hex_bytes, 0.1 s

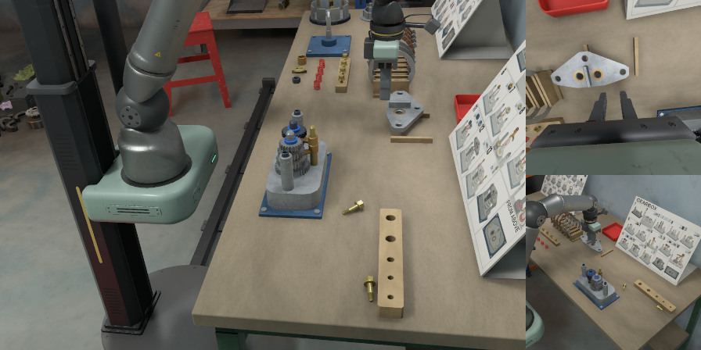R 213 549 1131, 0 100 0, -22 0 -98, 24. Camera 638, -5 55 84, 100 9 0

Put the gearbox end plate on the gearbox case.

87175483A8088077F8C83
